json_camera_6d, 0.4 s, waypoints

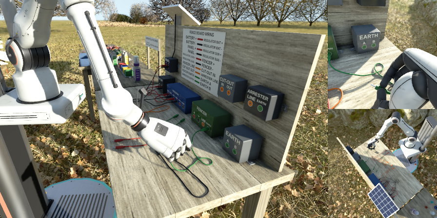R 43 156 736, 19 63 75, 92 16 -37, 0, tips 25 53 155, 26 78 157, 9 65 88, -14 62 79, -31 59 72. Base. Camera 495, 0 -91 -42
{"arm": {"position": [0.043, 0.156, 0.736], "rotation": [0.352, -0.759, 0.548, 0.916, 0.161, -0.366], "gripper": 0.000, "thumb": [0.025, 0.053, 0.155], "index": [0.026, 0.078, 0.157], "middle": [0.009, 0.065, 0.088], "ring": [-0.014, 0.062, 0.079], "little": [-0.031, 0.059, 0.072]}, "base": [0.000, 0.000, 0.000]}

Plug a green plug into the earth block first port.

{"arm": {"position": [0.075, 0.155, 0.743], "rotation": [0.570, -0.688, 0.450, 0.773, 0.264, -0.576], "gripper": 0.000, "thumb": [0.029, 0.078, 0.141], "index": [0.031, 0.055, 0.142], "middle": [0.009, 0.065, 0.088], "ring": [-0.014, 0.062, 0.079], "little": [-0.031, 0.059, 0.072]}, "base": [0.000, 0.000, 0.000]}
